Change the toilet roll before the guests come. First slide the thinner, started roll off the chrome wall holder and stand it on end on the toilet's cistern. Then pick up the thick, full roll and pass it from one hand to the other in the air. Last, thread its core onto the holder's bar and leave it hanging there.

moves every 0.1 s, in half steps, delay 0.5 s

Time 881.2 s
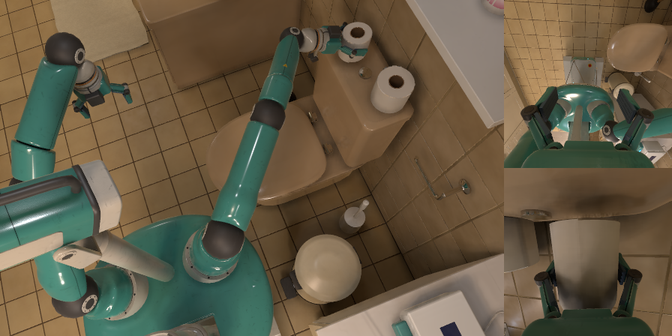C571 R573784451593531517482500598079e500755373 L402732371500600500594500535096e380703309

R499494497
R499496497
hold
hold
R501504498
R501510498
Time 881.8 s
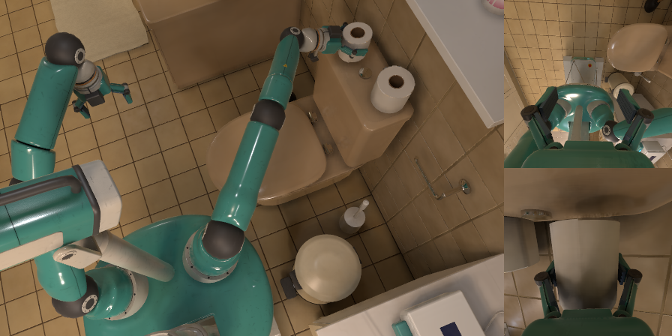C571 R573784451593531517482500598079e500754372 L402732372500600500594500535096e380703309

R499520497
R498522499
R500516500
R501508498
hold
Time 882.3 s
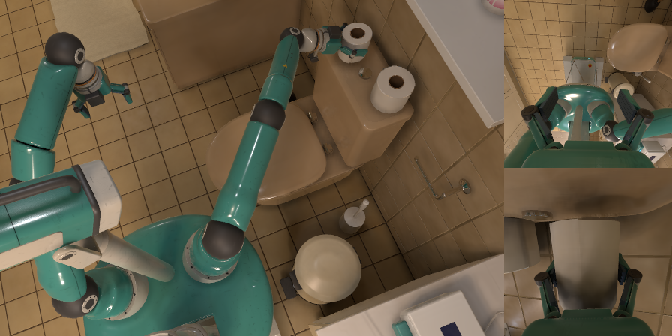C571 R573786451593531517482500598079e500755373 L402732372500600500594500535096e380703309

hold
hold
R500498500500500500517
hold
hold
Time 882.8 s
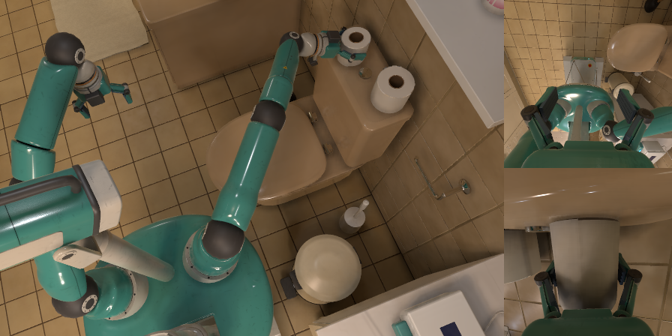C571 R573790451593531517482500598079e500757373 L402732372500600500594500535096e380703309

hold
hold
hold
hold
hold
R498496499
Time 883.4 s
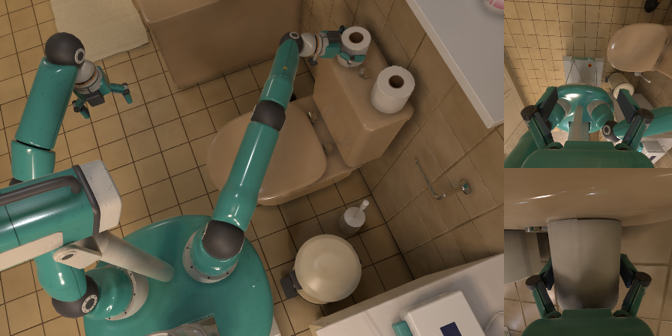C571 R573790451593531517482500598096e500757373 L402732372500600500594500535096e380703309

R490492497
R480486495
R463478492
R450472490502502501500
R450462490507504504500
R461456491514508508500
R476452490520514514500
R489452487525518517500
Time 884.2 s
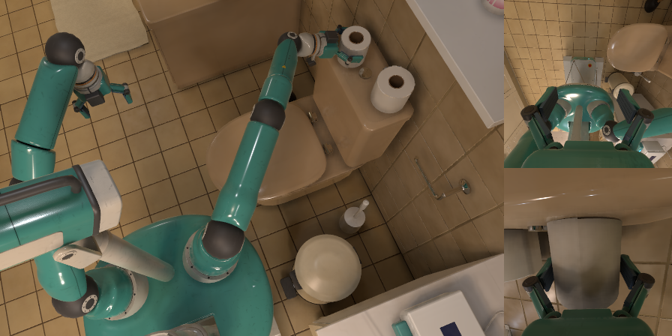C571 R569788450593531517482500598096e499751372 L402732372500600500594500535096e380703309

R502458480526520520500
R513468473526520520500
R524480467523520520500
R530490464523520520500
R533498464523522520500
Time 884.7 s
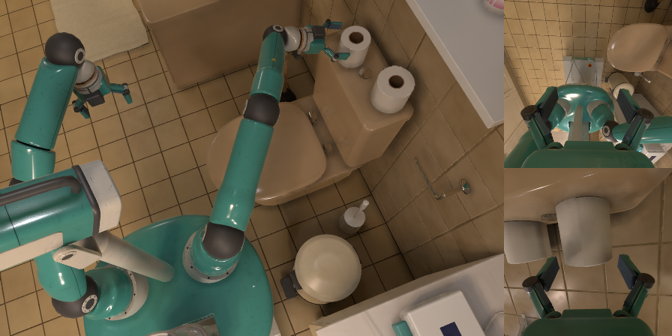C571 R560777448592537514492485598096e496741370 L402732372500600500594500535096e380703309

R533504464524522523500
R536508463524520523500
R536510466522520522500
R534514469521520524500
R534516474523520525500
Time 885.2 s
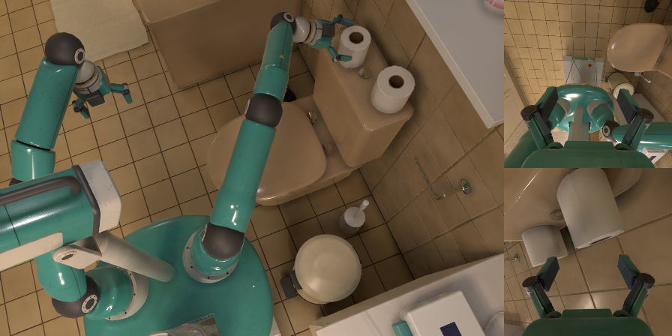C571 R566773439585552506515464592096e499736366 L402732372500600500594500535096e380703309

R535516476524518523500
R533516480524518523500
R530514485524516523500
R527514490524516523500
R523510493526516522500
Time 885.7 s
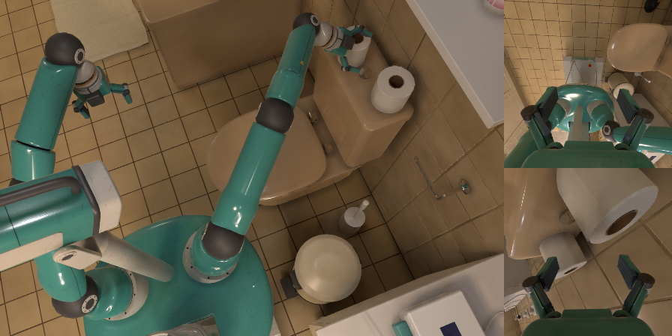C571 R574776432575566504538453579096e507735362 L402732372500600500594500535096e380703309

R519506495526516522500
R516498496526516522500
R513494494526516522500
R510488492525518521500
R507482488525520521500
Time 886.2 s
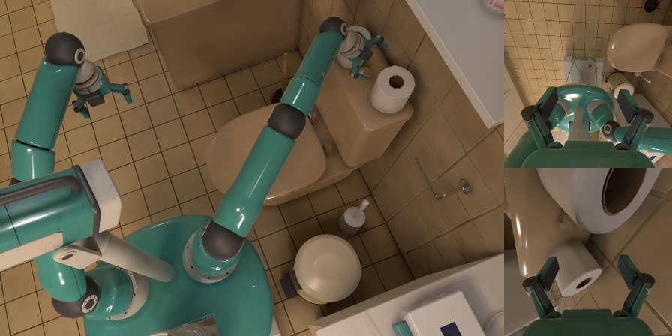C571 R582781428560580509560448560096e513737359 L402732372500600500594500535096e380703309

R506478482522522522500
R502476476519522523500
R500476472518522524500
R499478469517522526500
R499478467516520528500
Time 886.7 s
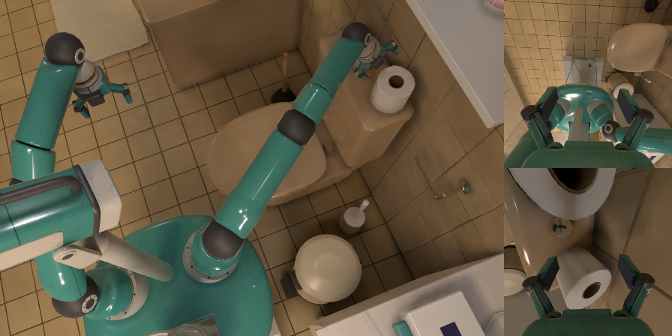C571 R585780426545587521579450536096e518737355 L402732371500600500594500535096e380703309

R500478468516520528500
R500478468514520527500
R501478466514520527500
R501480466516520528500
R502480469514518527500
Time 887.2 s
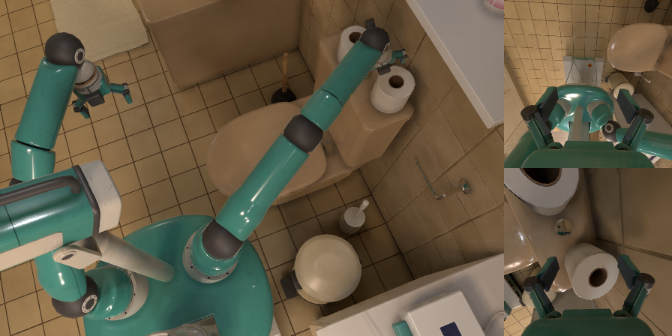C571 R586774419529591529594468508096e522733348 L402732372500600500594500535096e380703309

R502484476510512522500
R502490485508508514500
R501494491505504507500
hold
hold
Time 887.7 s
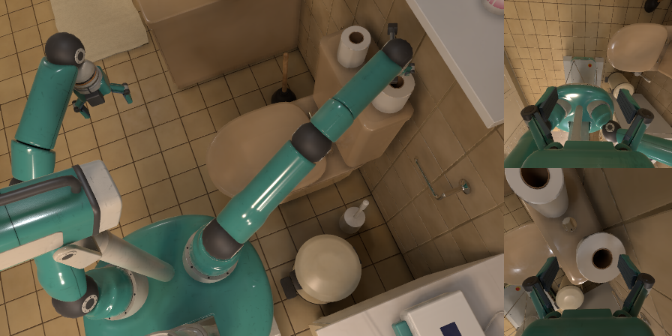C571 R586770411513592538599490489096e526730341 L402732371500600500594500535096e380703309

hold
hold
hold
R502502501500500500460
R501506503
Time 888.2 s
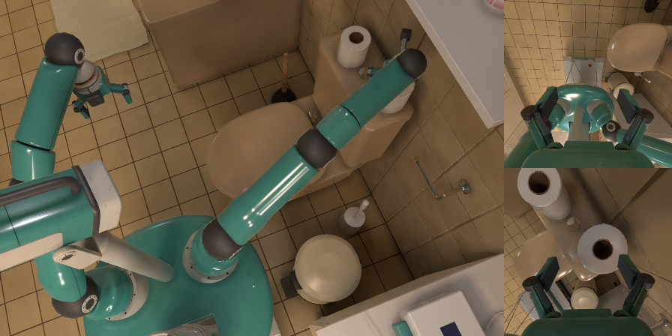C571 R586768408507591542599500484096e528730339 L402732371500600500594500535096e380703309

R500510504
R500514504
R500518504
R501520505
R500522507
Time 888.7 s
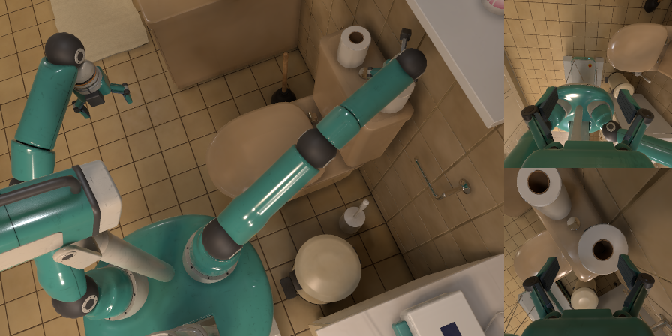C571 R586769408507591542599500484083e528730339 L402732371500600500594500535096e380703309

R500526507
R501530505
R501530505
R502524504
R501514503
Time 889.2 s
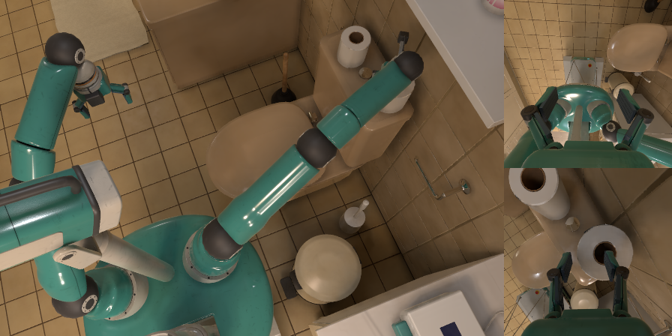C571 R586774410507591542599500484056e528730340 L402732371500600500594500535096e380703309

hold
R500500500
hold
hold
hold
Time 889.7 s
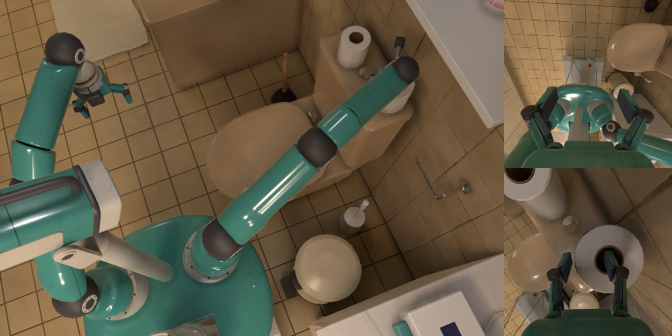C571 R587781412507591542599500484056e528731340 L402732372500600500594500535096e380703309

R501496498500500500466 L501498498500500500460
hold
hold
hold
hold
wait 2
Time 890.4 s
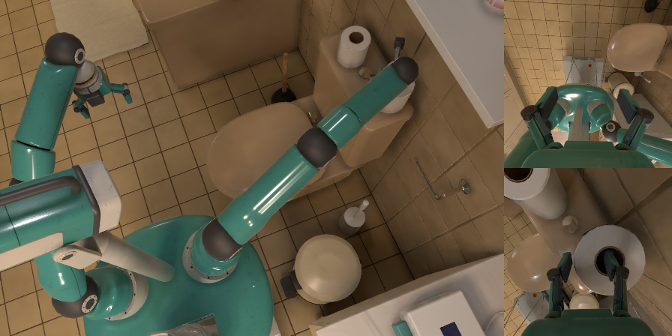C571 R587781412507591542599500484055e528732340 L402732371500600500594500535095e380703309

hold
hold
hold
L500500500
L503504502499498497500
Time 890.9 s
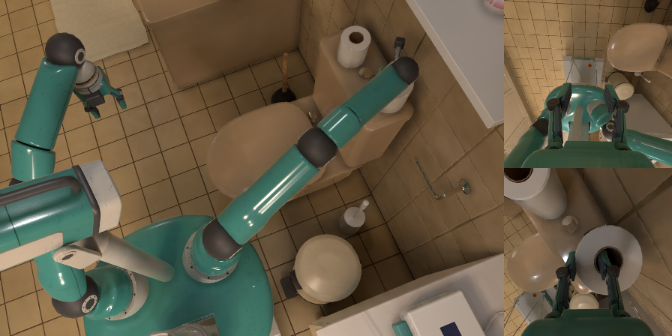C571 R587781412507591542599500484034e528732340 L402732371500600500594500535056e380703309

R498494499 L507510504496494495500
R497486498 L511516504495492493500
R488474500 L515524506493490492500
R475460499500496500500 L518530508491488488500
R452454502500486500500 L520534509490486485500
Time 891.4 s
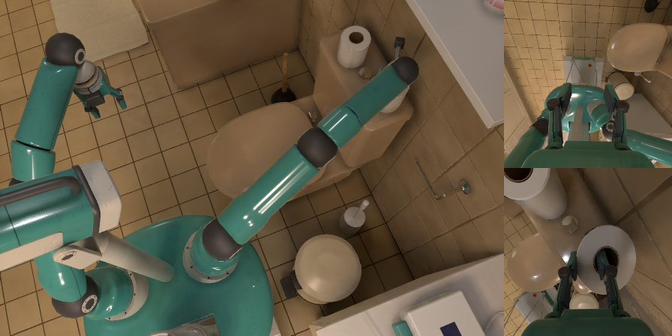C571 R587781411507591542599500484030e528732340 L402733372501600500594499535056e380703309

R427458506500476500500 L522534510490486485500
R408466507502470501500 L520534509489486487500
R399474506502468501500 L520534509489486487500
R394486503501466503500 L521532508490486485500
R393496497501464503500 L521532508490484485500
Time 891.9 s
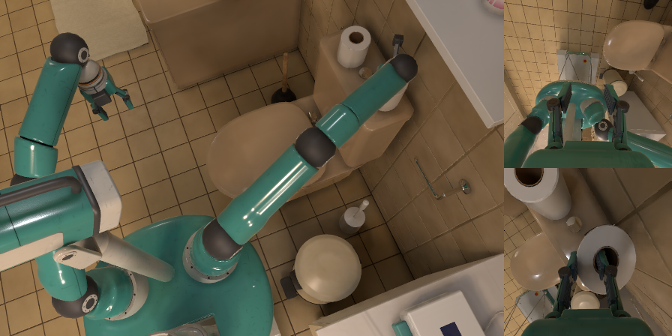C571 R583776411506591542599500486030e525726339 L406739374509599494590495544056e379706313

R394502491501462503500 L523532509490484485500
R394508487500462500500 L522532510492486486500
R394512482500464500500 L520532509492486486500
R395520481499464502500 L521530508489486487500
R398526480499464502500 L523530509489484487500
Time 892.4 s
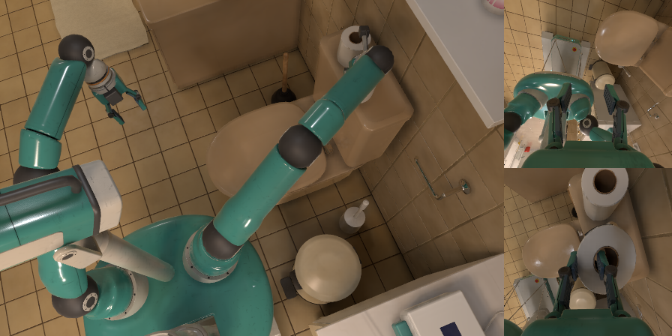C571 R557770413493590543599501515030e514711332 L411749376523596486582488556056e378709317

R401532479499464502500 L522530510489484487500
R403534476499466502500 L521530508490486485500
R404536474499466502500 L521530508492486486500
R404536474500466500500 L522530510491484488500
R404538474500466500500 L522530510489484487500
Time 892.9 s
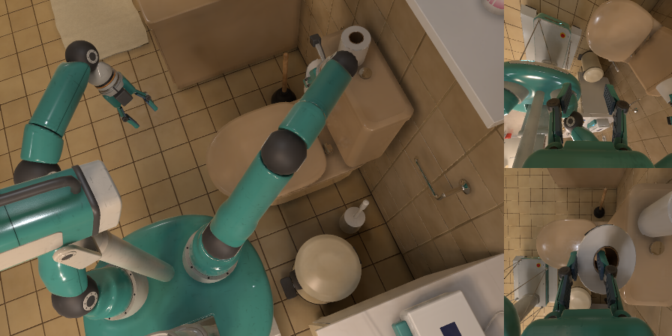C571 R529774409479590538588501547030e506703326 L417758379537591481572485568056e376712321

R405538472500466500500 L523530509489486487500
R406538471500466500500 L523530509491486488500
R407536469500466500500 L523528509491484488500
R407538469500468500500 L523528509489484487500
R407538469500468500500 L522528510489484487500
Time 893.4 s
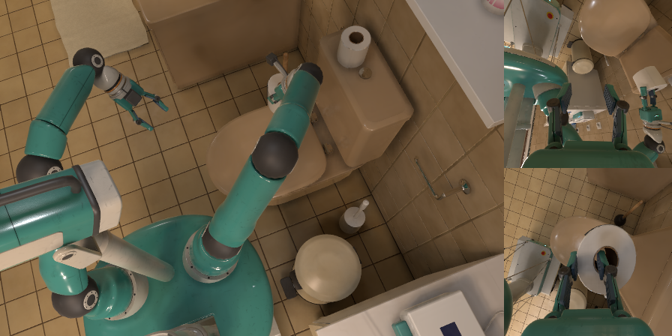C571 R500786402467590527567502574030e502700324 L424768382552583479558484580056e375716324

R407538464500466500500 L522530510489486487500
R410536464503466499500 L520526509491486488500
R412536465503468499500 L517522507492488490500
R425528470503474499500 L513516505495490493500
R446520478500480500500 L510510503496494495500
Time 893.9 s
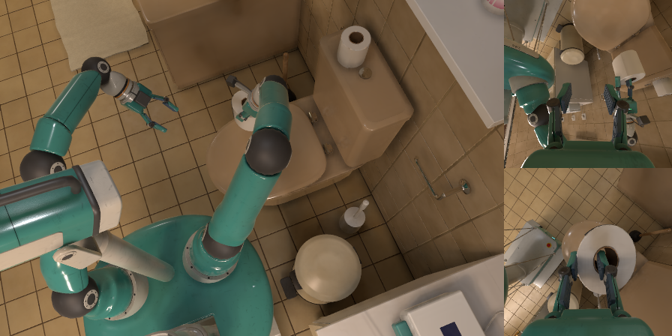C571 R474797394461591516541502591030e499700328 L430777384564574480544486589056e374720328

R470510485500488500500 L504502500498496496500
R488502493
hold
hold
hold
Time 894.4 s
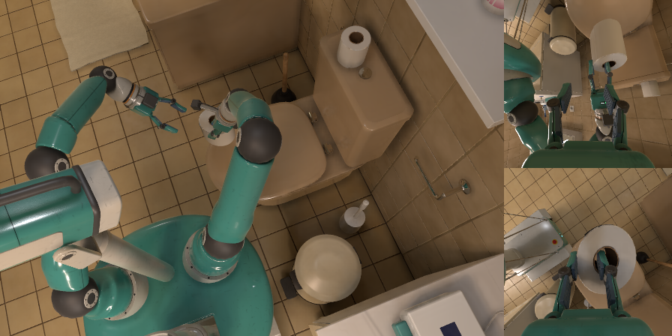C571 R453806386459591506515500599030e494702335 L434782387572567481534489593056e374724330

R501496498502500501500
R501496498
L501496498
L501496498
L501496498
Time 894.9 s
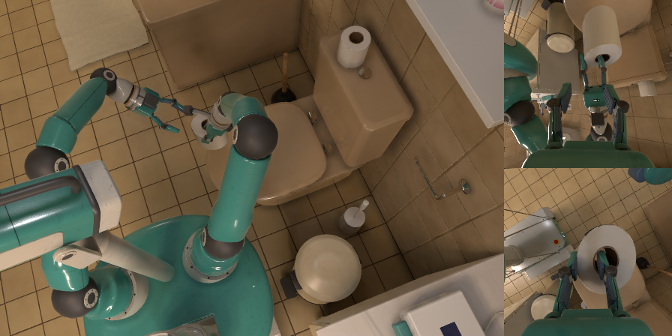C571 R452807385459591505513500599030e494702335 L434783387573566482533489594056e373724330

L501496498
hold
R500498500
R500502500 L501502498
R500512500e500516500 L500512500e500516500
R501524498e501528498 L500524500e500530500
R501532498e501538498 L500534500e500538500
R500540500e501542503 L501542498e500540500
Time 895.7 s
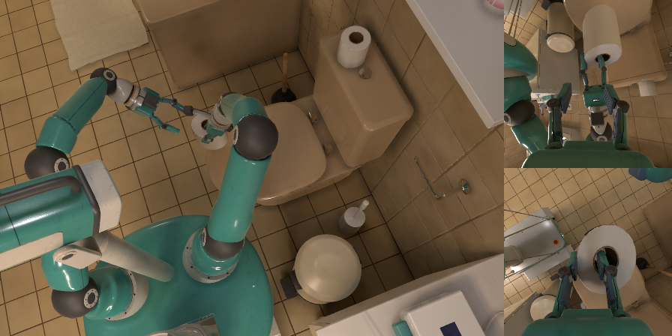C571 R452807385458591506513500599030e494702335 L434782386573566482533489594056e374724330

R500550500e499548509 L501552498e499546502
R500546500e500546504 L500546500e499544502
R501542498e499542502 L498542499e500542500
R501534498e501540498 L499536497e500540500
R501536498e500540500 L501536498e500540500
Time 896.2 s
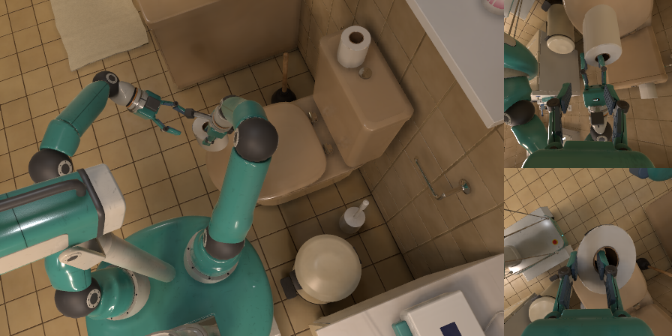C571 R452815385458591506513500599030e494710336 L434790386573566482533489594056e374731330

R500534500e500540500 L501534498e501540498
R500538500e500542500 L501538498e500542500
R500538500e500542500 L501540498e500544500
R501538498e500542500 L500538500e500542500
R501538498e500540500 L500538500e500542500
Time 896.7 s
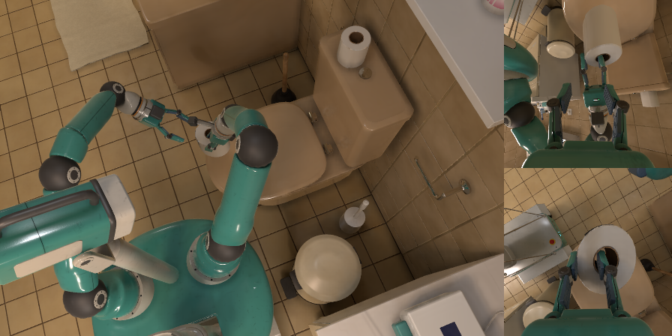C571 R452827385458591506513500599030e494721336 L434803387573566482533489594056e373742331

R501536498e500540500 L500536500e500540500
R500536500e500540500 L501538498e500540500
R500536500e500540500 L501538498e500540500
R498536499e500540500 L501538498e500540500
R500536500e500540500 L500538500e500540500
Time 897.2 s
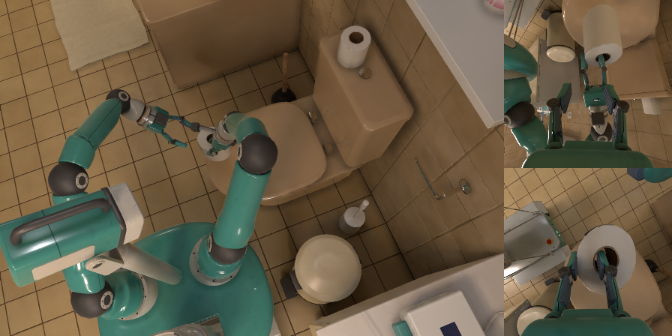C571 R452837385458591506513500599030e494732336 L434812387573566482533489594056e374754331

R501536498e500540500 L500536500e500540500
R501536498e500540500 L500536500e500540500
R501534498e501540498 L499536497e500540500
R500532500e500540496 L499532497e501540498
R500524500e501536491 L500524500e502538497
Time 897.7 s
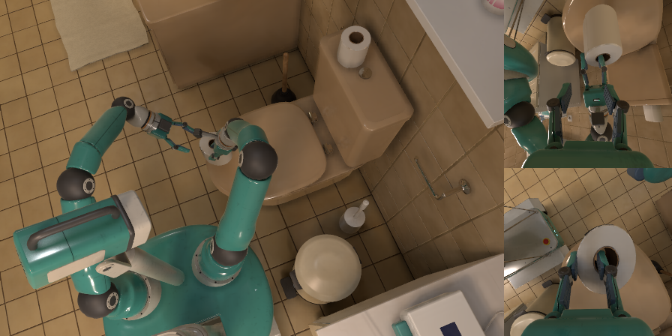C571 R452849385458591506513500599030e494743336 L434825386573566482533489594056e374764331

R500514500e499524495 L500514500e501524498
hold
hold
hold
hold
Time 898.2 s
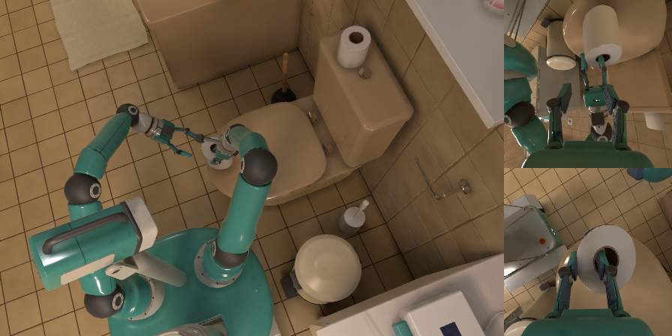C571 R452859385458591506513500599030e494753335 L434834386573566482533489594056e374775330

hold
R500504500
R500510500
R497516501
R497522501
R499524502
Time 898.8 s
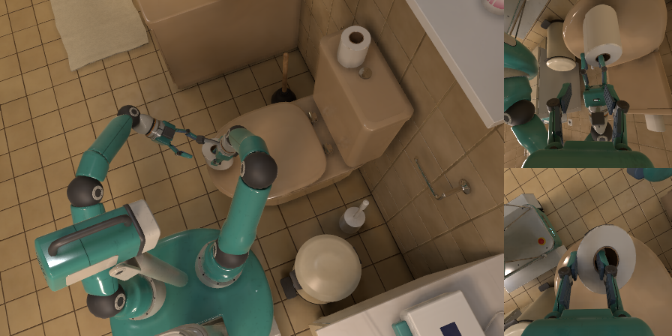C571 R452859385458591506513500599030e494754335 L434835386573566482533489594056e374776330

R499520502
R499512502500500500500
R500508500
hold
hold
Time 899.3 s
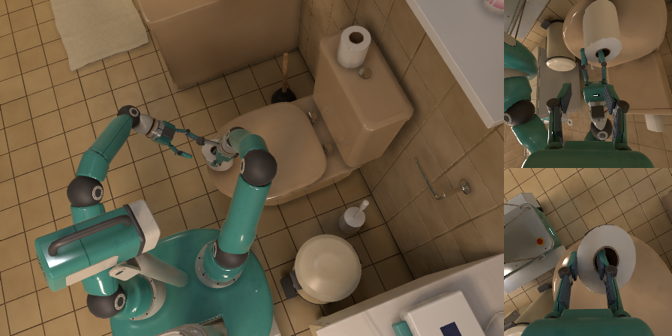C571 R451865386458591506513500599030e494757339 L434835386573566482533489594056e374776330

hold
R500508500500500500526
hold
hold
hold
